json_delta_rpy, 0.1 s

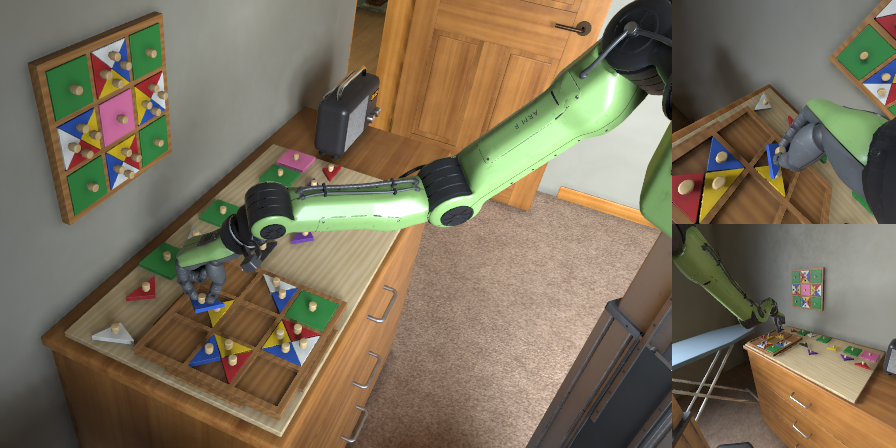R 602 -387 84, -1 -1 -100, 83 -56 0, 3, tips 15 33 125, 16 59 125, 6 44 72, -10 40 64. Base. Camera 749 312 802, -38 -69 -61, -91 40 11

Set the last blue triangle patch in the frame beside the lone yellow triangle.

{"arm": {"position": {"x": -1.2, "y": -1.7, "z": 0.0}, "grip": 0.00}}
